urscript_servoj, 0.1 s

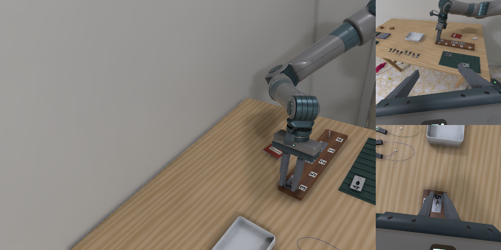R joints 59 43 -49 88 56 -95 -137, 722 -369 833, 25 -5 -97, -19 -98 0, 29. L joints 61 34 -36 103 -89 84 -18, 642 83 1035, 15 -74 -66, -97 -23 4, 128. Torso joints 642. Camera 1345 -186 1550, -62 -54 -57, -55 82 -18
servoj([1.0274, 0.7497, -0.8623, 1.5416, 0.9694, -1.6610, -2.3927]) # right
rq_move(196) # right
servoj([1.0724, 0.5893, -0.6281, 1.7990, -1.5570, 1.4688, -0.3180]) # left
rq_move(0) # left
set_torso([0.642])

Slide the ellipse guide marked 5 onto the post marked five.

servoj([1.0633, 0.7535, -0.8534, 1.5568, 0.9915, -1.7046, -2.3874]) # right
rq_move(200) # right
servoj([1.0725, 0.5899, -0.6278, 1.8007, -1.5568, 1.4688, -0.3169]) # left
